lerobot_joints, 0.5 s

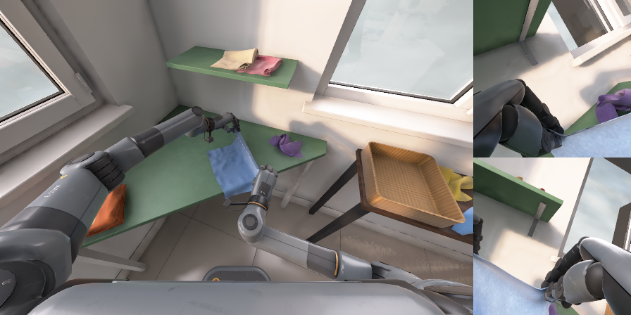R joints 8 32 -65 109 -71 -89 114, 475 -96 897, 81 -13 -57, 48 -42 77, 0, tips 15 45 124, 24 53 125, 6 52 126, -13 48 121. L joints 57 37 -57 67 131 -24 -59, 719 -2 896, 24 -56 -79, -53 61 -59, 0, tips 15 -39 123, 24 -48 124, 6 -49 124, -13 -47 121. Torso joints 649. Base. Head 0 50. Camera 127 0 1399, 64 0 -77, 0 -100 0
{"right_j1.pos": 7.7, "right_j2.pos": 32.4, "right_j3.pos": -65.4, "right_j4.pos": 108.8, "right_j5.pos": -70.6, "right_j6.pos": -88.8, "right_j7.pos": 114.2, "right_grip.pos": 0, "right_thumb_x.pos": 14.9, "right_thumb_y.pos": 45.3, "right_thumb_z.pos": 123.9, "right_index_x.pos": 24.0, "right_index_y.pos": 52.6, "right_index_z.pos": 125.1, "right_middle_x.pos": 5.6, "right_middle_y.pos": 52.3, "right_middle_z.pos": 126.0, "right_ring_x.pos": -12.6, "right_ring_y.pos": 47.7, "right_ring_z.pos": 120.5, "left_j1.pos": 56.8, "left_j2.pos": 36.7, "left_j3.pos": -57.1, "left_j4.pos": 66.6, "left_j5.pos": 130.6, "left_j6.pos": -23.5, "left_j7.pos": -58.5, "left_grip.pos": 0, "left_thumb_x.pos": 15.1, "left_thumb_y.pos": -39.5, "left_thumb_z.pos": 123.5, "left_index_x.pos": 23.6, "left_index_y.pos": -48.1, "left_index_z.pos": 124.2, "left_middle_x.pos": 5.6, "left_middle_y.pos": -48.9, "left_middle_z.pos": 124.3, "left_ring_x.pos": -12.6, "left_ring_y.pos": -47.3, "left_ring_z.pos": 121.0, "t1.pos": 648.9, "forward.pos": 0.0, "left.pos": 0.0, "turn_left.pos": 0.0, "pan.pos": 0.1, "tilt.pos": 50.5}

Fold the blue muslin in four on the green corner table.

{"right_j1.pos": 8.7, "right_j2.pos": 25.9, "right_j3.pos": -69.5, "right_j4.pos": 103.1, "right_j5.pos": -73.2, "right_j6.pos": -92.4, "right_j7.pos": 114.7, "right_grip.pos": 0, "right_thumb_x.pos": 20.7, "right_thumb_y.pos": 76.3, "right_thumb_z.pos": 109.3, "right_index_x.pos": 22.0, "right_index_y.pos": 34.5, "right_index_z.pos": 116.7, "right_middle_x.pos": 5.6, "right_middle_y.pos": 40.5, "right_middle_z.pos": 120.2, "right_ring_x.pos": -13.1, "right_ring_y.pos": 47.5, "right_ring_z.pos": 120.4, "left_j1.pos": 51.6, "left_j2.pos": 40.1, "left_j3.pos": -52.9, "left_j4.pos": 69.0, "left_j5.pos": 131.5, "left_j6.pos": -27.7, "left_j7.pos": -63.4, "left_grip.pos": 0, "left_thumb_x.pos": 20.4, "left_thumb_y.pos": -68.1, "left_thumb_z.pos": 110.0, "left_index_x.pos": 21.7, "left_index_y.pos": -30.9, "left_index_z.pos": 115.7, "left_middle_x.pos": 5.6, "left_middle_y.pos": -40.8, "left_middle_z.pos": 119.6, "left_ring_x.pos": -13.1, "left_ring_y.pos": -48.0, "left_ring_z.pos": 121.0, "t1.pos": 648.4, "forward.pos": 0.0, "left.pos": 0.0, "turn_left.pos": 0.0, "pan.pos": 0.1, "tilt.pos": 50.5}
